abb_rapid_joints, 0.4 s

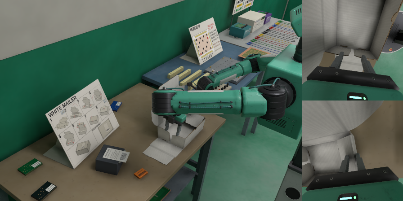R joints 57 36 -87 104 49 -72 71, 541 -119 86, 23 8 -97, 3 -100 -7, 23. L joints 80 30 -113 100 74 -64 -13, 523 119 89, 3 -1 -100, -100 -2 -3, 58. Torso joints 773. Base. Camera -147 1413 1152, 46 -72 -52, -81 -58 9
T_ROB_R: MoveAbsJ [57.5,36.1,-86.7,103.8,49.4,-72.4,70.6], vmax, fine, tool0;
T_ROB_R: g_MoveTo 22.8;
T_ROB_L: MoveAbsJ [79.5,30.1,-113.1,99.7,73.6,-63.5,-13.1], vmax, fine, tool0;
T_ROB_L: g_MoveTo 57.8;
Set_torso [772.6];
Set_base [0.0,0.0,0.0];

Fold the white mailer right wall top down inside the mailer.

T_ROB_R: MoveAbsJ [53.1,35.1,-91.2,103.6,28.3,-69.6,79.2], vmax, fine, tool0;
T_ROB_R: g_MoveTo 13.8;
T_ROB_L: MoveAbsJ [78.8,30.0,-113.4,99.1,74.0,-63.2,-13.7], vmax, fine, tool0;
T_ROB_L: g_MoveTo 59.5;
Set_torso [771.0];
Set_base [0.2,0.1,0.1];
